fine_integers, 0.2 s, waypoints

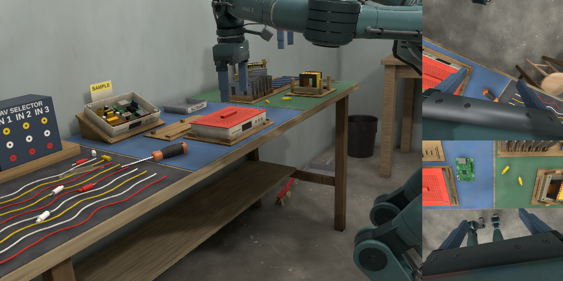R 516 -192 232, 0 0 -100, 0 -100 0, 110. L 509 308 171, 0 0 -100, 0 100 0, 110. Base. Camera 122 1224 376, 43 -85 -31, -90 -43 -8
51609,-19200,23160,-31413,-6,1,11000,50898,30759,17069,9,-31415,5,11000,0,0,0

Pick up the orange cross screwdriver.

51609,-19200,23160,-31413,-6,1,11000,50898,30759,17069,9,-31415,5,11000,0,0,0
